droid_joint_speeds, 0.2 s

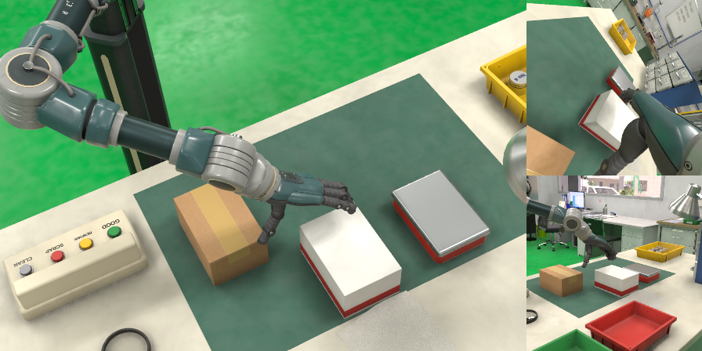R joints 32 90 -50 96 -70 38 123, 483 -446 113, 18 -18 -97, 70 71 0, 96, tips 15 -30 112, 21 124 112, 4 124 113, -13 125 110, -29 121 88. Torso joints 749. Camera 749 -1192 1254, -25 57 -78, 94 32 -7

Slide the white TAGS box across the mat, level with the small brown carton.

[0.35, -0.69, 0.21, -0.57, -0.59, 0.55, 0.22, 0.00, 0.000, 0.000, 0.000, 0.000, 0.000, 0.000, 0.000, 0.000, 0.000, 0.000, 0.000, 0.000, 0.000, 0.000, 0.000, 0.000]
